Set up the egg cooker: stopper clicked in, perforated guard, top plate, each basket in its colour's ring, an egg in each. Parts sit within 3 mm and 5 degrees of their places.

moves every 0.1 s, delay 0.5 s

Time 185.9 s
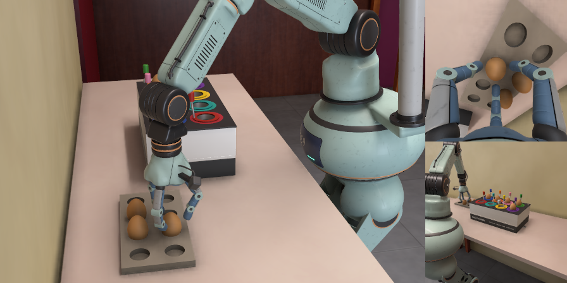C524 R474648489500600500401500483054t500465646i530517646m469517646e521530536

Rt500504500i496498500m504498500
hold
Rt500504500i496498500
Rt500504500i496498500m504498500
Rt500504500i496498500m504498500
Rt500504500i496498500
Rt500501500i496497500m504498500
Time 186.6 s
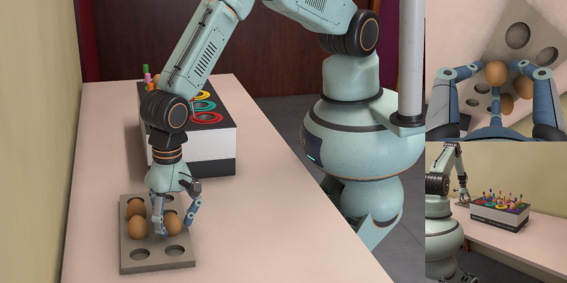C524 R474650489500600500401500483050t500467646i529517646m471516646e521531536

Rt500499500i501500500m501500500
Rt500503499i496497498m504498499
Rt500507498i492495497m507496497
R500497500t500508498i491495497
R500490500m507496497
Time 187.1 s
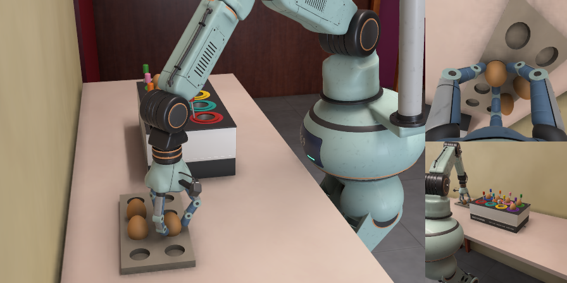C524 R474650489500600500401500483040t500472646i524514647m476514646e521531536

R501479503t500505498i493496497m505497498
R501467510500501500500t500504499i495497498m504498499
R502461520i494496498
R504461531500502500500m506497498
R505463538501503500500t500506498i493495497m507496497
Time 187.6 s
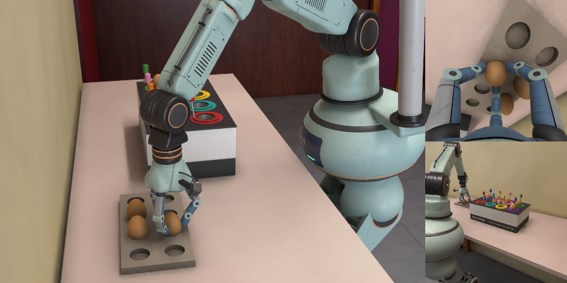C524 R474649489500600500401500483038t500473646i523514646m477513646e521530536

R505465541501503499500
R505467543500502499500i492495497
R505469545500503500500
R505470545501503500500
R505472545501503499500
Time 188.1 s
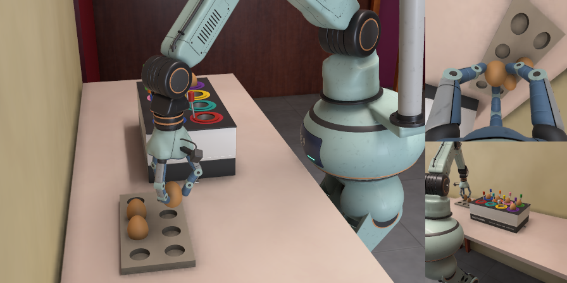C524 R476631499499600499401499485038t500472647i523514646m477513646e527512547

R505472546501503499500
R505473546501502500500
R505474548501502500500
R505476547501503499500
R505476548501503499500
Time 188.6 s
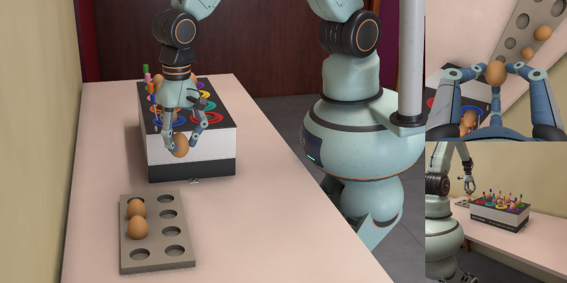C524 R479614523499600499400499490038t500473646i523514646m477513646e537497564

R505478548501503500500
R505479550501503500500
R506480551501503500500
R505483550500502500500
R505486551500503499500
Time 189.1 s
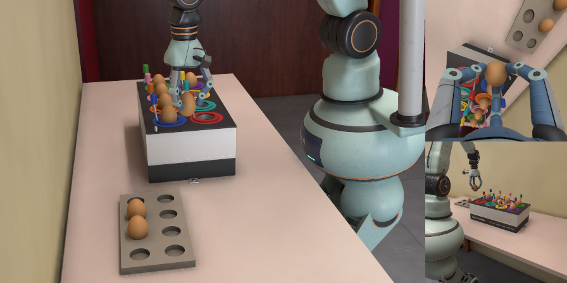C524 R482599549500600499400500495038t500473646i523514646m477513646e550487578

R505493551501503499500
R505502549501502500500
R504517539501502500500
R502533523
R500544509
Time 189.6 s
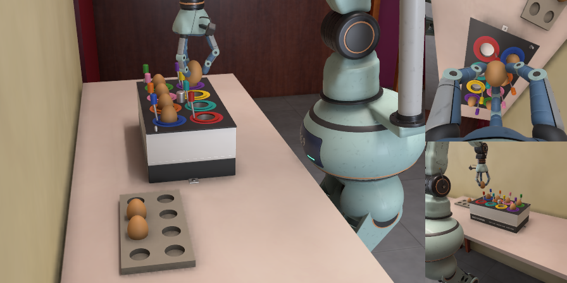C524 R486589576499600499400499500038t500473646i523514646m477513646e561482586

R500549503
R500544501
R500532500
R501517499
R501506499
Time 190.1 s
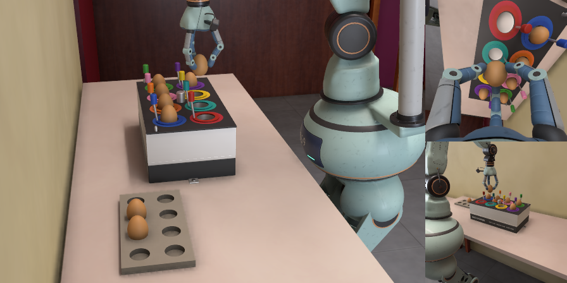C524 R488598596500600499400500504038t500473646i523514646m477513646e556484589

hold
hold
hold
hold
hold
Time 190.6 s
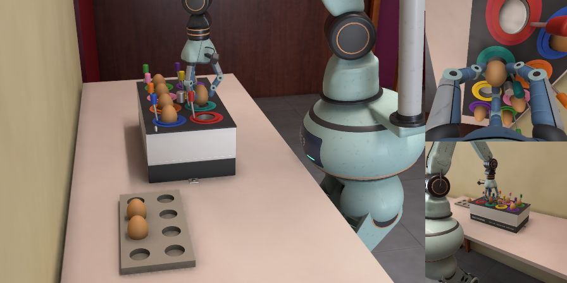C524 R488615596500600500400500504038t500473646i523514646m477513646e546488590

hold
R499501501
R498504501
R499507501
R499508500
R500507500
R500505500
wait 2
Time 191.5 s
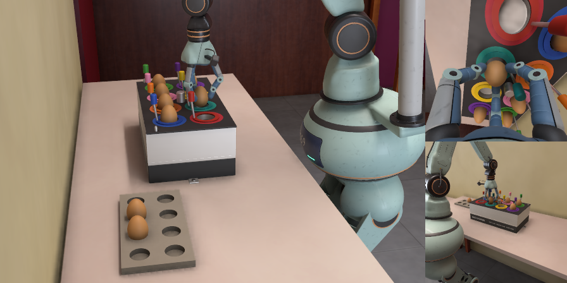C524 R488617597500600500400500504038t500473646i523514646m477513646e544489590

hold
hold
hold
Rt500503499i496497499m503498499
R500499500t500501500i499500500m501500500
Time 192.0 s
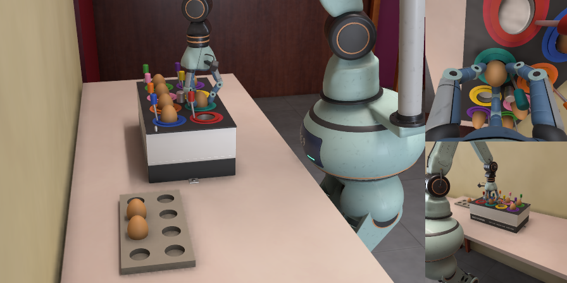C524 R488619597500600500400500504038t500473646i523514646m477513646e543490590

Rt500498500i502501500m498501500
R500497500t500496500i504502500m496502500
R500492500t500493500i506503500m494503500
R500486500m495503500
R501474500t500497500
R500463499
R497459491
R493463481
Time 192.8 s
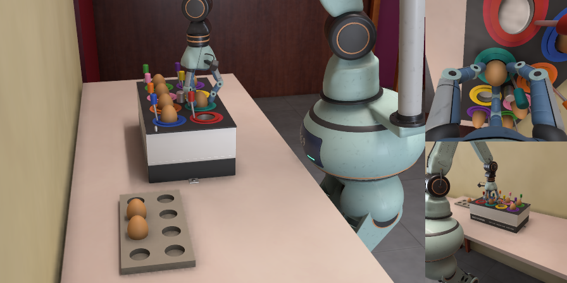C524 R487618597500600500400500504044t500469647i526515647m474514646e544489590

R488476468
R484488457
R483499452
R483505451
R483510451
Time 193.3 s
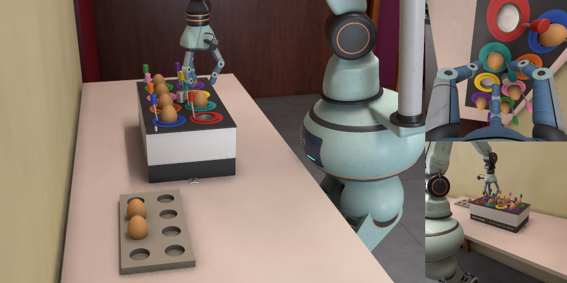C524 R487601594499600500400499504053t500465647i530517647m470517646e556484588

R483513452
R483515452
R483517453
R484519454
R484520454
